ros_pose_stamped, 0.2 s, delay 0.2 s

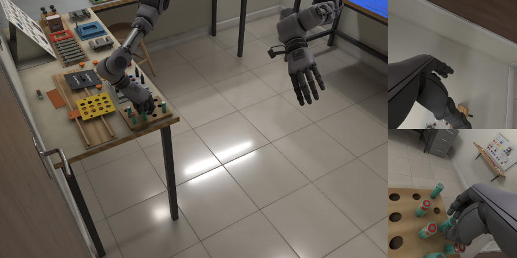R 417 -262 865, 0 1 -100, -9 100 1, 27, tips 15 26 124, 22 68 125, 5 68 125, -11 40 66, -27 38 59. L 480 332 1126, 34 53 -78, -92 2 -39, 96, tips 15 12 123, 26 -105 124, 5 -106 125, -16 -106 122, -40 -102 103. Base. Camera 1366 306 1778, -68 -25 -69, -33 94 -2
right_pose: {position: {x: 0.4172, y: -0.2617, z: 0.8653}, orientation: {x: 0.044, y: -0.999, z: -0.003, w: 0.001}}
right_gripper: {position: 0.0273}
right_thumb: {thumb_x: 0.0148, thumb_y: 0.0256, thumb_z: 0.1244}
right_index: {index_x: 0.0224, index_y: 0.0681, index_z: 0.1255}
right_middle: {middle_x: 0.0050, middle_y: 0.0678, middle_z: 0.1250}
right_ring: {ring_x: -0.0113, ring_y: 0.0399, ring_z: 0.0661}
right_little: {little_x: -0.0271, little_y: 0.0380, little_z: 0.0592}
left_pose: {position: {x: 0.4803, y: 0.3323, z: 1.1263}, orientation: {x: -0.697, y: 0.635, z: 0.056, w: 0.328}}
left_gripper: {position: 0.0960}
left_thumb: {thumb_x: 0.0150, thumb_y: 0.0120, thumb_z: 0.1231}
left_index: {index_x: 0.0259, index_y: -0.1054, index_z: 0.1244}
left_middle: {middle_x: 0.0050, middle_y: -0.1062, middle_z: 0.1253}
left_ring: {ring_x: -0.0161, ring_y: -0.1063, ring_z: 0.1217}
left_little: {little_x: -0.0397, little_y: -0.1020, little_z: 0.1032}
base: {forward: 0.0000, left: 0.0000, turn_left: 0.000}

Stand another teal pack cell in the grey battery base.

right_pose: {position: {x: 0.4176, y: -0.2618, z: 0.8640}, orientation: {x: 0.044, y: -0.999, z: -0.002, w: 0.000}}
right_gripper: {position: 0.0228}
right_thumb: {thumb_x: 0.0148, thumb_y: 0.0296, thumb_z: 0.1244}
right_index: {index_x: 0.0218, index_y: 0.0645, index_z: 0.1255}
right_middle: {middle_x: 0.0050, middle_y: 0.0648, middle_z: 0.1250}
right_ring: {ring_x: -0.0113, ring_y: 0.0399, ring_z: 0.0662}
right_little: {little_x: -0.0273, little_y: 0.0383, little_z: 0.0586}
left_pose: {position: {x: 0.4805, y: 0.3324, z: 1.1264}, orientation: {x: -0.697, y: 0.635, z: 0.056, w: 0.328}}
base: {forward: 0.0001, left: 0.0001, turn_left: 0.000}
